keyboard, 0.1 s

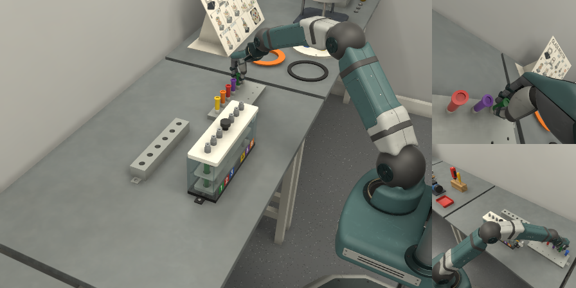R 96 875 1506, -3 100 5, -51 -6 86, 9, tips 15 33 125, 24 54 126, 6 59 125. Base. Camera 938, 1 62 79, 100 -2 0

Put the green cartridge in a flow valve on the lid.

> x9 thumb 1 8 -3 index 0 -3 -1 middle 0 -3 -2
